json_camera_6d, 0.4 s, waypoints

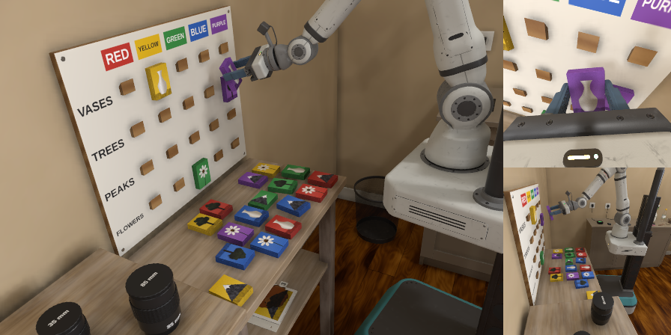R -58 -281 1153, -87 13 48, 27 -69 67, 55. Camera 1436, -9 -88 -47
{"arm": {"position": [-0.058, -0.281, 1.153], "rotation": [-0.421, -0.714, -0.558, 0.270, -0.687, 0.675], "gripper": 0.055}}

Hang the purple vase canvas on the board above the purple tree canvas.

{"arm": {"position": [-0.052, -0.345, 1.186], "rotation": [-0.195, -0.845, -0.498, 0.462, -0.527, 0.713], "gripper": 0.054}}
